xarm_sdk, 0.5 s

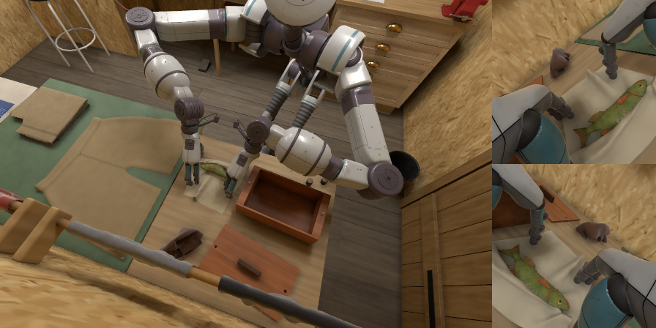R 708 -67 819, 1 1 -100, 87 50 1, 119, tips 21 -11 153, 30 125 155, 6 137 153. L 653 102 818, 0 0 -100, -100 -9 0, 119, tips 21 11 152, 30 -126 154, 6 -138 152. Camera 974 356 1690, -40 -27 -88, -59 81 2
right.set_servo_cartesian([708.3, -66.9, 819.2, 179.5, -0.1, 119.9])
right.set_gripper_position(850)
right.move_thumb(21.4, -11.2, 152.7)
right.move_index(29.8, 124.7, 154.8)
right.move_middle(6.2, 137.4, 152.6)
left.set_servo_cartesian([652.8, 101.8, 818.2, 180.0, 0.0, -84.8])
left.set_gripper_position(850)
left.move_thumb(21.0, 11.2, 152.3)
left.move_index(30.4, -125.9, 154.2)
left.move_middle(5.7, -138.3, 151.8)

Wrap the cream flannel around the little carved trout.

right.set_servo_cartesian([700.3, -68.7, 819.2, 179.5, -0.2, 119.9])
right.set_gripper_position(848)
right.move_thumb(21.4, -14.2, 152.2)
right.move_index(29.7, 130.1, 153.8)
right.move_middle(6.1, 130.5, 153.9)
left.set_servo_cartesian([646.0, 98.0, 817.7, 180.1, 0.0, -84.8])
left.move_thumb(21.4, 14.7, 151.2)
left.move_index(29.5, -130.4, 153.4)
left.move_middle(5.7, -129.2, 154.8)
